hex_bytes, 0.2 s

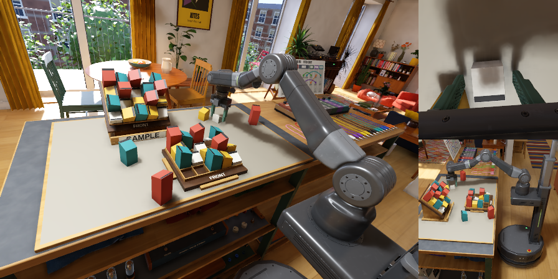R 116 474 1048, 0 100 0, 76 0 -66, 72. Base. Camera 515, 7 51 85, 99 -14 0

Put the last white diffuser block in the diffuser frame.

8087FE8068157F3800B34800800800
